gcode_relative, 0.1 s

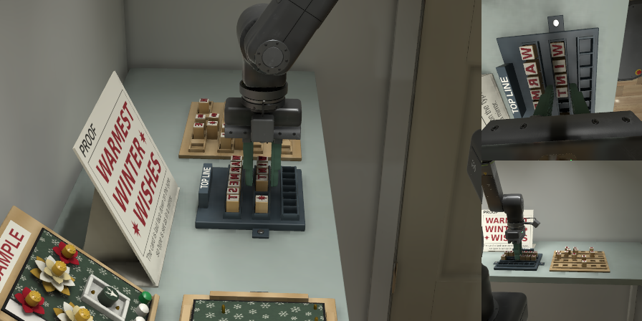R 506 -12 41, 0 0 -100, -100 0 0, 27. Base. Camera 501 1077 597, 3 -90 -44, -100 -4 1

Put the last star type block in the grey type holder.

G91 G1 X-0.3 Y0.0 Z9.3
